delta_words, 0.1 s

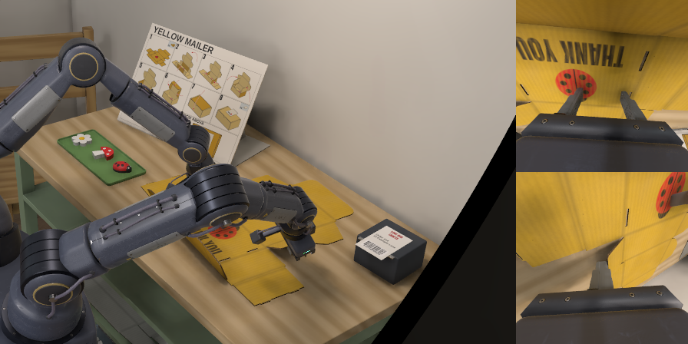R 154 1127 1549, 7 85 53, -48 -44 76, 0. L -29 1143 1695, 25 95 16, -54 0 84, 70. Base. Camera 1161, 3 51 86, 100 -7 0

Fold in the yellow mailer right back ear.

R near 1 tipaway 0 open 36 L down 9 near 1 tipaway 0 open 1 B500500500
